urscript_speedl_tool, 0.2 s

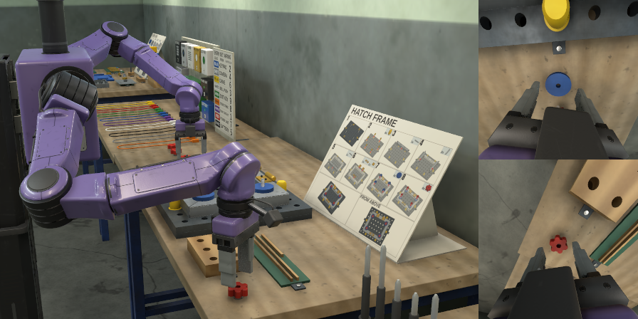R -11 512 1008, 1 100 0, 50 0 87, 55. L -166 521 1866, 0 100 0, -100 0 -8, 72. Base. Camera 1384, 0 27 96, 100 1 0

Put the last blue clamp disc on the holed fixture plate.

speedl(in_tool([0.000, 0.000, 0.000, 0.00, 0.00, 0.00]), a=5) # right
rq_move(106) # right
speedl(in_tool([0.000, 0.000, 0.073, 0.00, 0.00, 0.00]), a=5) # left
rq_move(60) # left
set_base([0.000, 0.000, 0.00])
